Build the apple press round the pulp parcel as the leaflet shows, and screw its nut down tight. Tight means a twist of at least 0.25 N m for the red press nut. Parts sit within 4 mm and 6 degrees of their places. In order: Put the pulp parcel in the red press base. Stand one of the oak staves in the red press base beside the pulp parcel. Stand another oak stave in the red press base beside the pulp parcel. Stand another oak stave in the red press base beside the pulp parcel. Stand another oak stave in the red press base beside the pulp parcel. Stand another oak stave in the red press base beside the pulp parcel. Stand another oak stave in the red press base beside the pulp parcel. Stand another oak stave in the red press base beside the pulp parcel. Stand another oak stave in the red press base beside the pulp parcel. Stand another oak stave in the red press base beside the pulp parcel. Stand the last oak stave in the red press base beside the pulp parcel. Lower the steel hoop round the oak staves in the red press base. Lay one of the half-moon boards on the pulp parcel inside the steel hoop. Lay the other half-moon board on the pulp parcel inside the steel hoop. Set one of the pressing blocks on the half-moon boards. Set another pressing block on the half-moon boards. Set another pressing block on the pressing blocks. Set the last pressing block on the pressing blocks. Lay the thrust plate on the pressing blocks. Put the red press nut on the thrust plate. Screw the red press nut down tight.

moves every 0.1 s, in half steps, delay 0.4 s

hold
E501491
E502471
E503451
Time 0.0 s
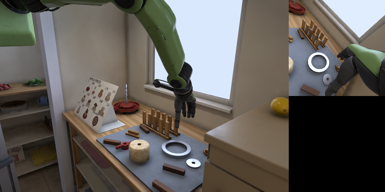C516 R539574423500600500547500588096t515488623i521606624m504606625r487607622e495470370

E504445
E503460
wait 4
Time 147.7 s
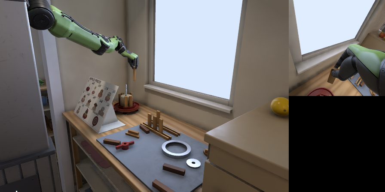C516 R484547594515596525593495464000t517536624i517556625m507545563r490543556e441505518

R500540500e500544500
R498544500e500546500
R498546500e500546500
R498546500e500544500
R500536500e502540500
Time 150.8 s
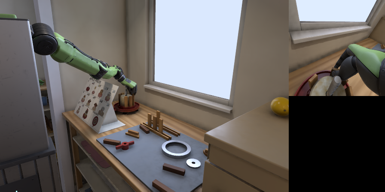C516 R481596594513594530595498468000t515536624i517556625m507545563r490543556e436538515

Rt501506498i500495498
Rt500499500i500499500
Rt500498500i500501500
Rt500497500i500502500
Rt500497500i500504500
Rt500496500i499506500m500500502r500499502
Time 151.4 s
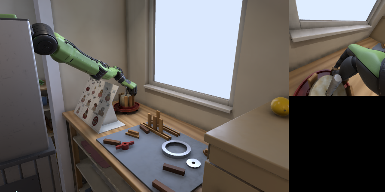C516 R481598594512594531595498468000t516536624i516556625m507545563r490543556e436539515

Rt500497500m500500504r500499505
Rm500499504r500499505
Rm500499507r500499506
Rm500500504r500499505
R498494500m500501504r500499504
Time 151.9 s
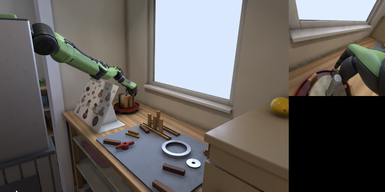C516 R481597594512594531595498468006t515532624i516560626m507545563r490542556e436539515

R498482500498502498500m500500502r500500503
R500466500m500500502
R500452500496504500500m499500502r500500501
R500458500496504500500
R500476500m500500501
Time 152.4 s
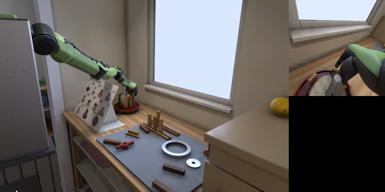C516 R481597594512594531595498468009t515530624i515564626m507544571r490540564e436539515

hold
hold
hold
B500500497
B500500488
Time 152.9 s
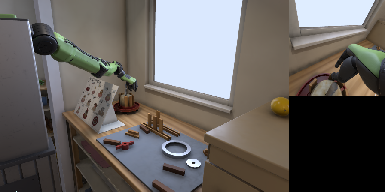C516 R481588594514595528594496465009t515530624i515564626m506544573r490540566e437536516

B500500473
R502500498 B500500458
R504500498 B500500446
R504500498 B500500436
B500500429
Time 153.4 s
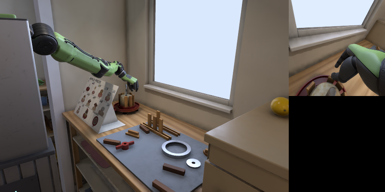C516 R484588592515595527593496463009t515530624i515564626m507544574r490540566e439536515

R502498498500502500500 B500500424
B500500422
B500500423
B500500426
B500500433
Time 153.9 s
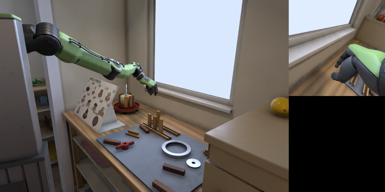C516 R521589563520595523583496444009t515530624i515564626m507544574r490540566e458536500

B500500442
B500500454
R498500504 B500500467
R498500504500498500500 B500500482
R495500503
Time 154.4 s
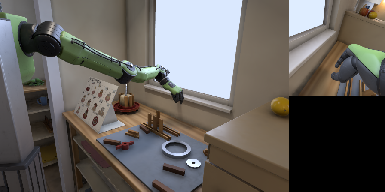C516 R556588519526595517565496424009t515530624i515564626m507544574r490540566e478536475

R495498503
hold
hold
hold
R500500500
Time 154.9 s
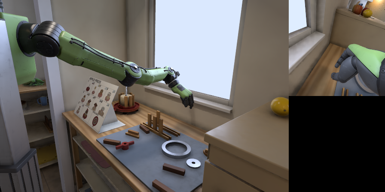C516 R563589504527595515559496419009t515530624i515564626m507544574r490540566e484536463

R500508500e500510500
R498524501e500526500
R500540500e500540500
R500544500e500544500
R500538500e500538500
